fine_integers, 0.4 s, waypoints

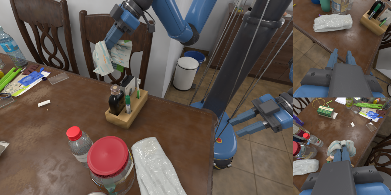R 565 -397 315, 57 -37 -73, -52 -85 3, 6. L 507 79 167, 49 -54 -69, -74 -68 1, 30. Base. Camera 888 -15 558, -58 -38 -72, -58 81 3
56549,-39721,31541,26347,-7277,10186,644,50677,7904,16710,24037,-10552,10257,2955,0,0,0

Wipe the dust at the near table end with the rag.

59066,-47180,25413,26295,-7907,9876,564,50674,7869,16682,24041,-10554,10253,2955,-10,10,3
